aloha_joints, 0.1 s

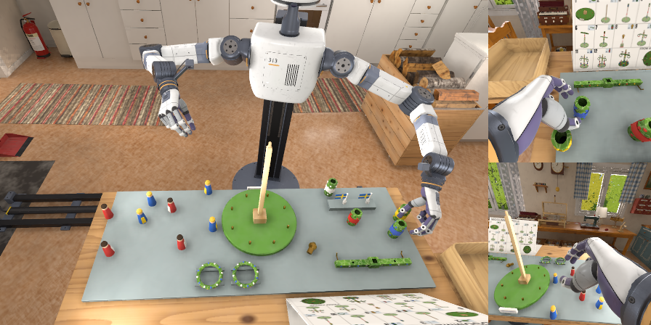R joints 42 80 -28 121 81 -39 48, 540 -266 314, 29 60 -74, 94 -3 35, 36, tips 15 21 125, 23 72 126, 6 73 126, -10 40 66, -21 39 60. L joints 19 73 -24 84 85 -36 35, 591 500 81, 27 -50 -82, -88 -47 0, 52, tips 15 -13 125, 24 -80 126, 6 -80 125, -10 -40 66, -21 -39 59. Torso joints 685. Base. Camera 1194 5 891, -68 -9 -72, -18 98 4
[0.333, 1.273, -0.423, 1.468, 1.479, -0.623, 0.619, 0.54, 0.015, -0.013, 0.125, 0.024, -0.080, 0.126, 0.006, -0.080, 0.125, -0.010, -0.040, 0.066, -0.021, -0.039, 0.059, 0.727, 1.396, -0.487, 2.106, 1.416, -0.684, 0.841, 0.38, 0.015, 0.021, 0.125, 0.023, 0.072, 0.126, 0.006, 0.073, 0.126, -0.010, 0.040, 0.066, -0.021, 0.039, 0.060, 0.685, 0.000, 0.000, 0.000]

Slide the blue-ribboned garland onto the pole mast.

[0.349, 1.234, -0.443, 1.464, 1.420, -0.616, 0.651, 0.53, 0.015, -0.014, 0.125, 0.024, -0.080, 0.126, 0.006, -0.080, 0.125, -0.010, -0.041, 0.065, -0.021, -0.039, 0.059, 0.727, 1.396, -0.487, 2.106, 1.416, -0.684, 0.841, 0.37, 0.015, 0.021, 0.125, 0.023, 0.072, 0.126, 0.007, 0.073, 0.125, -0.010, 0.040, 0.065, -0.021, 0.039, 0.060, 0.685, 0.000, 0.000, 0.000]
